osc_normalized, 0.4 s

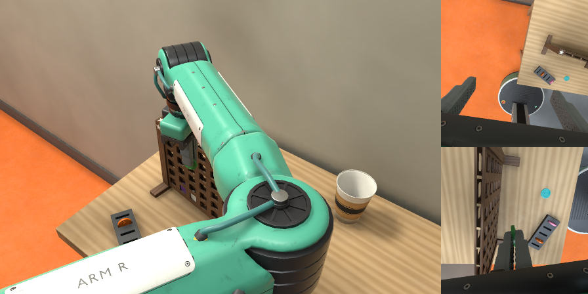R 646 -121 244, 0 1 -100, -98 -19 -1, 4. L 689 209 515, 0 0 -100, 0 -100 0, 110. Camera 213 -533 804, 59 46 -67, 62 -79 0

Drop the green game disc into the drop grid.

[0.228, -0.288, 0.196, 0.006, 0.003, -0.360, 1.00, 0.000, -0.002, 0.000, 0.000, 0.000, 0.000, -1.00]
